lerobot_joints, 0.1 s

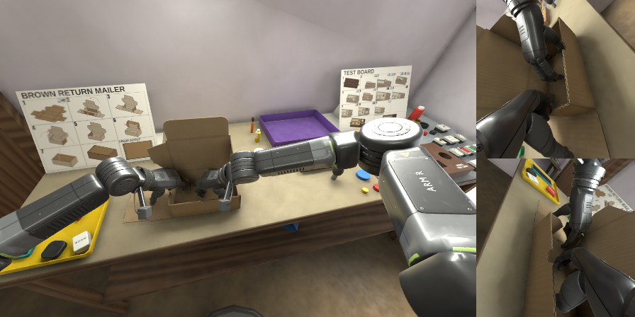R joints 93 32 -109 105 56 -38 29, 485 -27 18, 15 -6 -99, 51 86 3, 49, tips 14 19 123, 23 83 125, 6 83 125, -10 40 65, -21 39 58. L joints 66 41 -72 102 60 -57 -13, 521 114 21, 25 17 -95, -40 91 6, 67, tips 15 12 123, 16 -96 126, 6 -44 75, -10 -40 66, -21 -39 60. Torso joints 249. Base. Camera 113 -19 540, 70 -18 -69, -23 -97 2
{"right_j1.pos": 93.1, "right_j2.pos": 32.4, "right_j3.pos": -109.2, "right_j4.pos": 105.3, "right_j5.pos": 56.2, "right_j6.pos": -37.9, "right_j7.pos": 28.7, "right_grip.pos": 51, "right_thumb_x.pos": 13.6, "right_thumb_y.pos": 19.1, "right_thumb_z.pos": 123.4, "right_index_x.pos": 22.9, "right_index_y.pos": 82.7, "right_index_z.pos": 125.1, "right_middle_x.pos": 6.2, "right_middle_y.pos": 83.4, "right_middle_z.pos": 125.1, "right_ring_x.pos": -9.8, "right_ring_y.pos": 40.0, "right_ring_z.pos": 64.6, "right_little_x.pos": -21.4, "right_little_y.pos": 39.2, "right_little_z.pos": 58.3, "left_j1.pos": 66.5, "left_j2.pos": 41.2, "left_j3.pos": -71.7, "left_j4.pos": 102.1, "left_j5.pos": 59.9, "left_j6.pos": -57.2, "left_j7.pos": -13.1, "left_grip.pos": 70, "left_thumb_x.pos": 15.3, "left_thumb_y.pos": 11.9, "left_thumb_z.pos": 122.6, "left_index_x.pos": 15.9, "left_index_y.pos": -95.8, "left_index_z.pos": 125.7, "left_middle_x.pos": 5.9, "left_middle_y.pos": -44.0, "left_middle_z.pos": 74.7, "left_ring_x.pos": -9.9, "left_ring_y.pos": -39.7, "left_ring_z.pos": 66.4, "left_little_x.pos": -21.1, "left_little_y.pos": -39.2, "left_little_z.pos": 59.9, "t1.pos": 248.5, "forward.pos": 0.0, "left.pos": 0.0, "turn_left.pos": 0.0}

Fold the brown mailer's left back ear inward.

{"right_j1.pos": 92.1, "right_j2.pos": 32.2, "right_j3.pos": -110.1, "right_j4.pos": 104.5, "right_j5.pos": 55.6, "right_j6.pos": -38.2, "right_j7.pos": 28.7, "right_grip.pos": 60, "right_thumb_x.pos": 14.7, "right_thumb_y.pos": 10.3, "right_thumb_z.pos": 124.4, "right_index_x.pos": 23.2, "right_index_y.pos": 83.1, "right_index_z.pos": 125.6, "right_middle_x.pos": 6.1, "right_middle_y.pos": 82.7, "right_middle_z.pos": 124.9, "right_ring_x.pos": -9.9, "right_ring_y.pos": 40.0, "right_ring_z.pos": 64.7, "right_little_x.pos": -21.1, "right_little_y.pos": 39.2, "right_little_z.pos": 58.4, "left_j1.pos": 67.1, "left_j2.pos": 45.4, "left_j3.pos": -70.6, "left_j4.pos": 98.8, "left_j5.pos": 75.3, "left_j6.pos": -57.3, "left_j7.pos": -22.9, "left_grip.pos": 70, "left_thumb_x.pos": 14.8, "left_thumb_y.pos": 11.7, "left_thumb_z.pos": 122.9, "left_index_x.pos": 15.6, "left_index_y.pos": -96.0, "left_index_z.pos": 125.6, "left_middle_x.pos": 5.9, "left_middle_y.pos": -44.0, "left_middle_z.pos": 74.6, "left_ring_x.pos": -9.9, "left_ring_y.pos": -39.6, "left_ring_z.pos": 66.2, "left_little_x.pos": -20.8, "left_little_y.pos": -39.1, "left_little_z.pos": 59.9, "t1.pos": 248.4, "forward.pos": 0.1, "left.pos": 0.0, "turn_left.pos": 0.0}
